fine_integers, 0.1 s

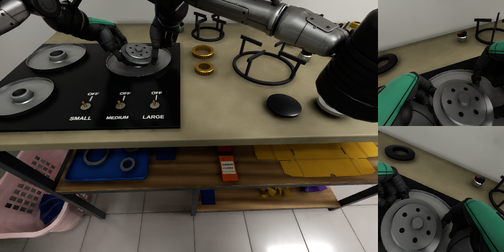R 734 89 29, 0 31 -95, 100 1 0, 27, tips 13 18 124, 15 77 125, 6 43 72, -10 40 64, -21 39 58. L 734 172 26, 1 -47 -88, -100 -1 -1, 27, tips 15 -18 124, 15 -75 126, 6 -43 72, -10 -41 64, -21 -39 58. Base. Camera 238 -2 285, 64 -2 -77, -2 -100 1
73366,8916,2926,-20408,-20557,-3266,2672,1319,1830,12440,1479,7666,12536,594,4338,7208,-961,4029,6408,-2139,3920,5829,73389,17215,2604,19645,-19393,4966,2678,1471,-1753,12417,1502,-7533,12573,627,-4329,7243,-957,-4069,6432,-2083,-3906,5834,0,0,0

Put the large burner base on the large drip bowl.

73443,8679,2944,-20381,-20544,-3271,2477,1412,1927,12440,1479,7516,12536,592,4339,7199,-963,4034,6386,-2118,3922,5827,73427,17422,1948,19682,-19416,4941,2407,1415,-1854,12417,1524,-7343,12568,624,-4332,7237,-963,-4080,6421,-2143,-3903,5891,15,-10,-4
